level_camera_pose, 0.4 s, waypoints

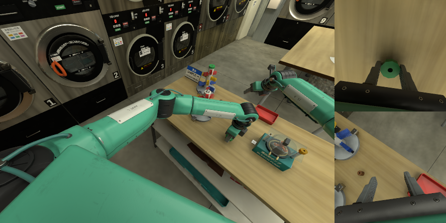R 514 505 601, 0 84 55, 100 1 -1, 62. L 344 625 358, 1 100 0, 74 0 67, 41. Base. Camera 651, 0 75 66, 100 0 0
R629626400500584555600501499062 L586656340501600500574500567041 B500500500

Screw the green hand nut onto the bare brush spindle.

L583635348501600500553500585001
